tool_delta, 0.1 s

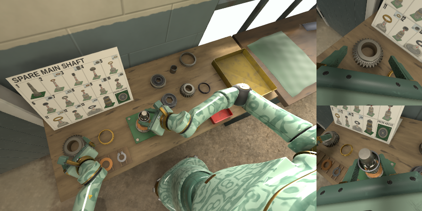R 1 627 191, -66 68 32, 43 -1 91, 51. L -294 705 54, -62 65 44, 58 0 82, 110. Base. Camera 783, 9 93 36, 100 -10 0

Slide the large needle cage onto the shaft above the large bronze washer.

R496500503500500500490 L500500500 B500500500
